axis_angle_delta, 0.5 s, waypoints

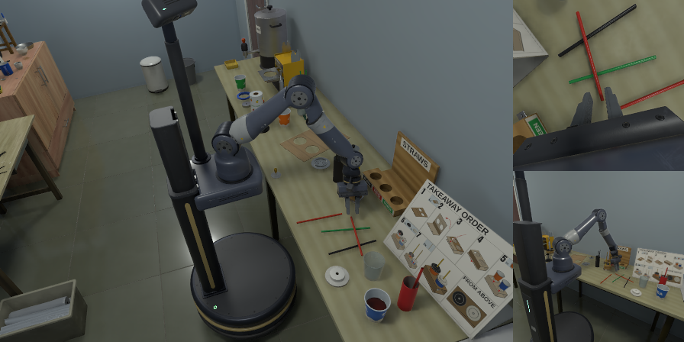R 466 -305 845, -9 -33 -94, -96 27 0, 24. Base. Camera -84 -1216 1938, 15 76 -63, 95 -28 -11

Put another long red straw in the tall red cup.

position: 0.0 -0.4 -4.5; rotation: 0.61 0.79 -0.01 0.1; gripper: 1.1
base: 0.0 0.0 0.0
